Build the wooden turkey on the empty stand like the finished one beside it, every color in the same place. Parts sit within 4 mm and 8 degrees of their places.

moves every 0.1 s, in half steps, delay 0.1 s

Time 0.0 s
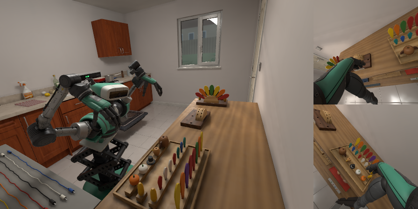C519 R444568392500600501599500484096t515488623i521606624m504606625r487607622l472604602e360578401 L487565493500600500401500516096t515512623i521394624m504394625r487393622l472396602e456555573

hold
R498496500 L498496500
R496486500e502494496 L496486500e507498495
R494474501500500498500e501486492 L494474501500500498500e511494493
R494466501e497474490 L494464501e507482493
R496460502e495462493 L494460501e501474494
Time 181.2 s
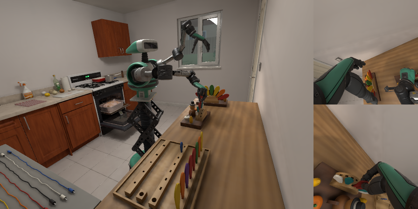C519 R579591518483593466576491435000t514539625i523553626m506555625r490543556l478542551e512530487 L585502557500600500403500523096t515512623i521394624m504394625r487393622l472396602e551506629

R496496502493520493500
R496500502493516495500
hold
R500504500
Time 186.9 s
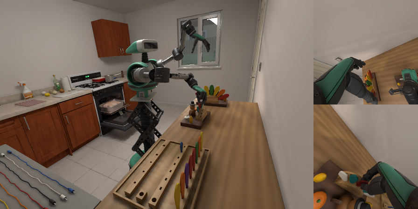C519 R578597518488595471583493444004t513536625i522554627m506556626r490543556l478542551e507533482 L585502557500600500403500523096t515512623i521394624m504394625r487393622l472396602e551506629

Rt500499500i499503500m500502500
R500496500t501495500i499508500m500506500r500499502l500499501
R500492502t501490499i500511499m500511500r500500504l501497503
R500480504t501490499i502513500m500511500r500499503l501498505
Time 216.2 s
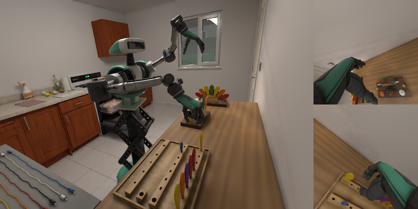C519 R538579406501600500588499453028t515525624i523568625m506569625r490541566l479539559e431536420 L560502509500600500403500523096t515512623i521394624m504394625r487393622l472396602e527506583

B493469500
B494475500
B495481500
B496487500
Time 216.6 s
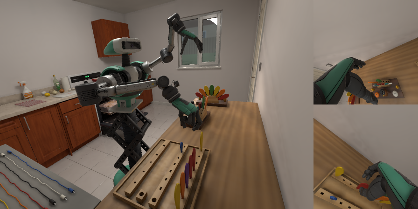C519 R532579395502600500588499453028t515525624i523568625m506569625r490541566l479539559e425536408 L555502497500600500403500523096t515512623i521394624m504394625r487393622l472396602e520506571

hold
hold
hold
hold
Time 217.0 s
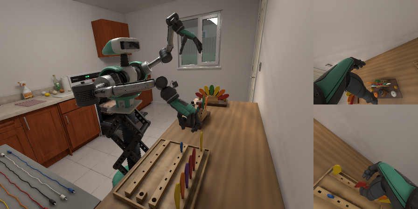C519 R531579393502600500588498453028t515525624i523568625m506569625r490541566l479539559e423536405 L553502496500600500403500523096t515512623i521394624m504394625r487393622l472396602e519506568

hold
hold
hold
hold
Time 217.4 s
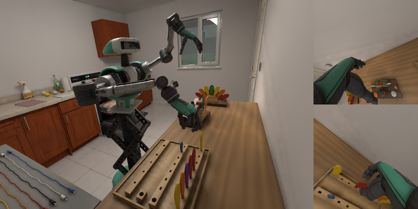C519 R531579393501600500588499453028t515525624i523568625m506569625r490541566l479539559e423536405 L554502496500600500403500523096t515512623i521394624m504394625r487393622l472396602e519506568

hold
R494502483502500500500
R485508458504500498500
R475512430506500497500
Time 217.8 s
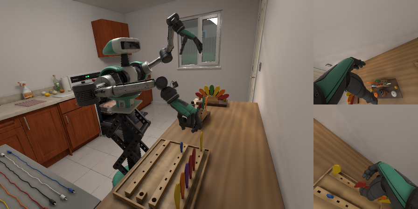C519 R531579391502600500588499453028t515525624i523568625m506569625r490541566l479539559e423536405 L554502496499600500403500523096t515512623i521394624m504394625r487393622l472396602e519506568

R470514415508500497500
R469514407509500495500
R468514405509500495500
R466514403509500495500
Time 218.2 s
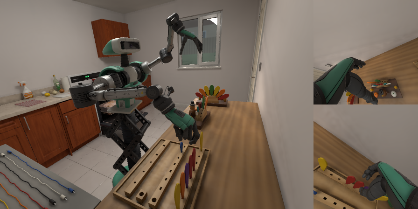C519 R525582373504600506588499453028t515525624i523568625m506569625r490541566l479539559e419537405 L554502496500600500403500523096t515512623i521394624m504394625r487393622l472396602e519506568

R466512403509500495500
R466512403509498495500
R468512403508498497500
R469512409508500497500
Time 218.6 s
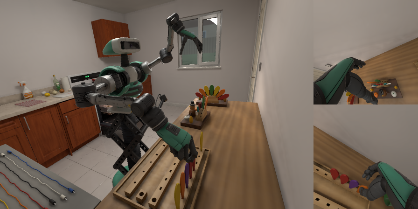C519 R518585353507599514589500454028t515525624i523568625m506569625r490541566l479539559e422537405 L554502496500600500403500523096t515512623i521394624m504394625r487393622l472396602e519506568

R474514419508500497500
R481518440504500498500
R487518463
R492512483500502498500
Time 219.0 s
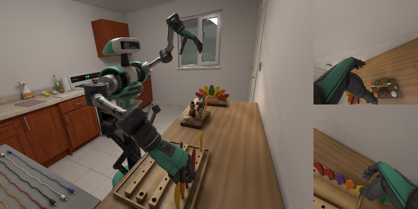C519 R513589338509598518589501454028t515525624i523568625m506569625r490541566l479539559e434536404 L554502496500600500403500523096t515512623i521394624m504394625r487393622l472396602e519506568

hold
hold
hold
hold
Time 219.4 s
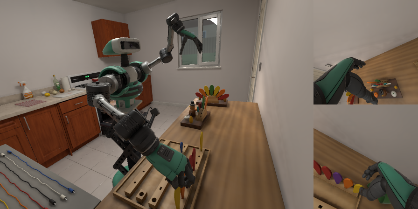C519 R512590337510598518589500454028t515525624i523568625m506569625r490541566l479539559e436537405 L554502496500600500403500523096t515512623i521394624m504394625r487393622l472396602e519506568

hold
hold
R498500500
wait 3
R498516500t500504500i501495500m500495500
R496534500
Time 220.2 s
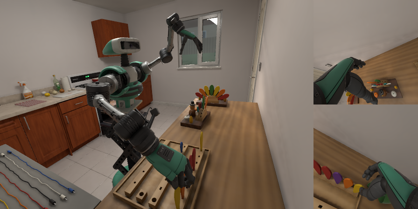C519 R512590337510598518589500453028t515525624i523568625m506569625r490541566l479539559e436537405 L554502496500600500403500523096t515512623i521394624m504394625r487393622l472396602e519506568

R496544498t500504500i500495500m500495500
R498542498498500500500t500504500i500494500m500495500
R500534500i500494500m500495500
R500522502t500504500i500494500m500495500e508500499
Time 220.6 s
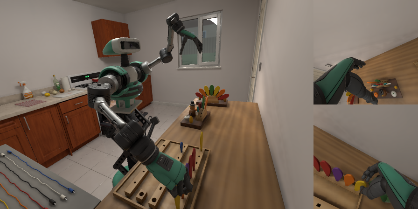C519 R511598337510598518589500453017t515530624i524562626m506562625r490541566l479539559e436539405 L554502496500600500403500523096t515512623i521394624m504394625r487393622l472396602e519506568

R500510502t500504500i500494500m500495500e506496499
R500500500500500500500t500504500i500494500m500495500
Rt500504500i500494500m500495500
Rt500504500m500495499
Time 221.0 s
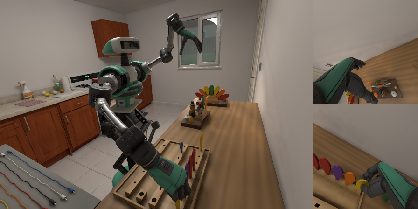C519 R511601337509598518589500454006t515534624i524554626m506556626r490541566l479539559e437539405 L554502496500600500403500522096t515512623i521394624m504394625r487393622l472396602e519506568

R500500500t500505498i499496498m500498498
Rt501515494i497492496m500495496r500500497l500501498
Rt503524490i496489494m499491494l501500497
R500496502t503524490i497488495m499490495r500500497l501500497
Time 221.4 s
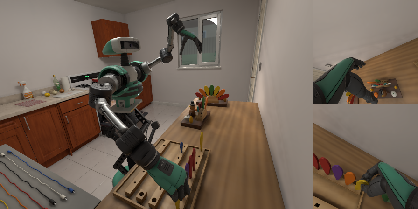C519 R511601337509598518589500454002t515536624i524552626m506554625r490541566l479539559e437540405 L554502496500600500403500523096t515512623i521394624m504394625r487393622l472396602e519506568

R500480502i497487494r500500497l501501497
R500464500m499490495r500500497l501500497
R498446500r500500497l500500498
R500434502r500500497l500500498
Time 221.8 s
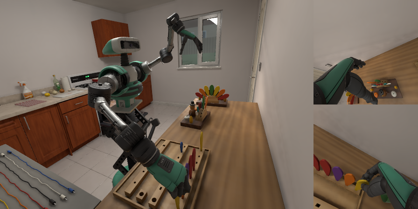C519 R512598337509598518589500454000t515537624i524552625m506553624r490541561l479540555e436538405 L554502496499600500403500523096t515512623i521394624m504394625r487393622l472396602e519506568

R500418502
R500404504r500501497l500501498
R503394512
R509394527502500500500
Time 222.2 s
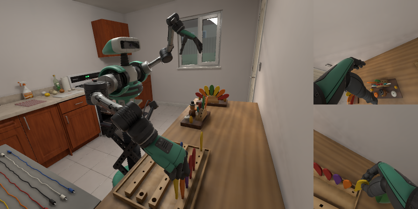C519 R512581337509598518589500454000t515537624i524552625m505553624r490541558l479540553e434534405 L554502496500600500403500523096t515512623i521394624m504394625r487393622l472396602e519506568

R518408550504500500500
R527426571504500498500r499501499l500501499
R533452591506500497500
R536476600506502497500
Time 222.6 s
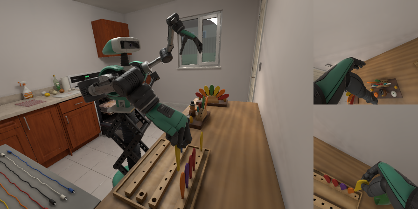C519 R515562347510598519588500453000t515537624i524552625m505553624r490542557l478541552e429532405 L554502496499600500403500523096t515512623i521394624m504394625r487393622l472396602e519506568

R537492604507502495500
R539498606507500495500
R539500608507500495500
R541500608506502497500
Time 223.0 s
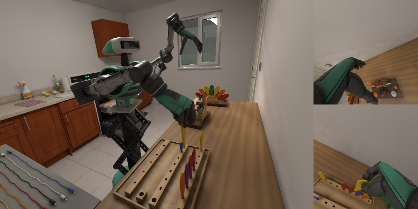C519 R523558368514596523588499452000t515537624i524552625m505553624r490542556l478541551e422534405 L554502496499600500403500523096t515512623i521394624m504394625r487393622l472396602e519506568

R539500606508502497500
R539498606507500495500
R539500604507500495500
R539500604505502495500
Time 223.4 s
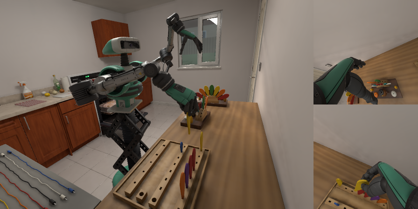C519 R532558391517595527587499451000t515537624i524552625m505553624r490542556l478541551e421534405 L554502496499600500403500523096t515512623i521394624m504394625r487393622l472396602e519506568

R539500606505502495500
R539500606505502495500
R539500604507502495500e534482500 Le498500500
R541500604508502497500
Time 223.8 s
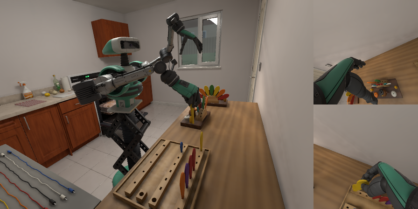C519 R540558413520593531587497450000t515537624i524552625m505553624r490542556l478541551e425533405 L554502496500600500403500523096t515512623i521394624m504394625r487393622l472396602e519506568

R541496608505502495500
R540498610505502495500
R539500606507502495500
R539498606507502495500e564474512
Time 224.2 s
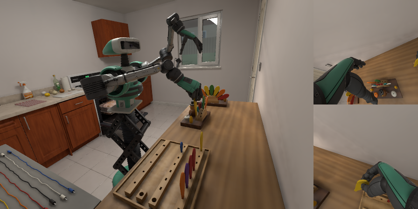C519 R549559436523591534586497449000t515537624i524552625m505553624r490542556l478541551e435529405 L554502496499600500403500523096t515512623i521394624m504394625r487393622l472396602e519506568

R539500606505500495500e566472516
R539500604505502495500e569468522
R539500604505502495500
R539500604505502495500
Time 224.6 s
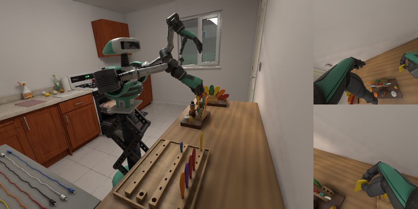C519 R557559458526589538585497448000t515537624i524552625m505553624r490542556l478541551e449523408 L554502496500600500403500523096t515512623i521394624m504394625r487393622l472396602e519506568

R541500604505502495500
R539506602505502495500m500491496r500501499
R536520594505502495500e570490544
R532542581505502495500e561502541
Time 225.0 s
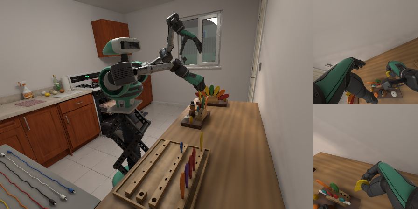C519 R566559480529586541585496447000t515537624i524552625m506553624r490542556l478541551e465519416 L554502496500600500403500523096t515512623i521394624m504394625r487393622l472396602e519506568

R525568557e550518532
R518584536e539528523
R513574521
R508552513
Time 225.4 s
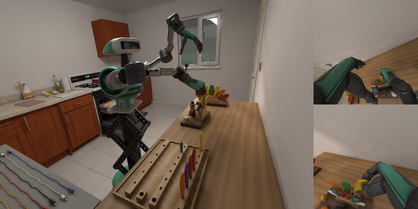C519 R571572494531585543584496446000t515537623i524552625m506554625r490543556l478541551e477522424 L554502496500600500403500523096t515512623i521394624m504394625r487393622l472396602e519506568

R503528508
hold
hold
hold
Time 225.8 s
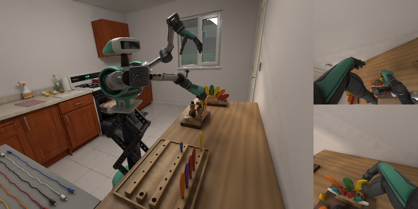C519 R572579496531585543584496446000t515537623i524552625m506554625r490543556l478541551e479525425 L554502496499600500403500523096t515512623i521394624m504394625r487393622l472396602e519506568

hold
hold
R500500500500504504500
R500502500501508506500
R500502502499510508500
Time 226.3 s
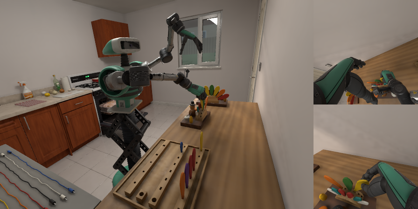C519 R572579496531585542583498445000t515537623i524552625m506554625r490543556l478541551e480525425 L554502496500600500403500523096t515512623i521394624m504394625r487393622l472396602e519506568

R500504502499510508500
R500506502
R502508502500504502500
R502510504
